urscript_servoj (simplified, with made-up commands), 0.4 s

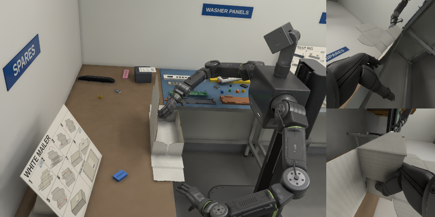R joints 60 55 -77 106 57 -22 -51, 581 -135 842, 80 3 -60, -3 100 0, 0, tips 14 35 102, 18 46 103, 7 45 102, -10 64 102, -23 65 91. L joints 16 66 -32 70 155 -60 -112, 492 387 775, 40 -46 -79, -35 72 -60, 79, tips 12 7 104, 18 -85 105, 3 -85 106, -11 -86 102, -23 -84 88. Torso joints 637. Base. Camera 712 1239 1709, -9 -85 -51, -100 6 8
right: servoj([1.0470, 0.9535, -1.3468, 1.8533, 1.0026, -0.3909, -0.8894])
right: rq_move(255)
right: set_thumb([0.014, 0.035, 0.102])
right: set_index([0.018, 0.046, 0.103])
right: set_middle([0.007, 0.045, 0.102])
right: set_ring([-0.010, 0.064, 0.102])
right: set_little([-0.023, 0.065, 0.091])
left: servoj([0.2803, 1.1481, -0.5541, 1.2195, 2.7016, -1.0464, -1.9567])
left: rq_move(4)
left: set_thumb([0.012, 0.007, 0.104])
left: set_index([0.018, -0.085, 0.105])
left: set_middle([0.003, -0.085, 0.106])
left: set_ring([-0.011, -0.086, 0.102])
left: set_little([-0.023, -0.084, 0.088])
set_torso([0.637])
set_base([0.000, 0.000, 0.0000])

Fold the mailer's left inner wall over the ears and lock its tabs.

right: servoj([1.0325, 0.9494, -1.3449, 1.8426, 0.9814, -0.3804, -0.8843])
right: set_thumb([0.021, 0.054, 0.092])
right: set_index([0.018, 0.041, 0.101])
right: set_middle([0.005, 0.033, 0.095])
right: set_little([-0.023, 0.066, 0.092])
left: servoj([0.1468, 1.1207, -0.4410, 1.2617, 2.7095, -0.9643, -2.0032])
left: set_little([-0.024, -0.085, 0.087])
set_torso([0.636])
set_base([0.000, 0.000, 0.0001])
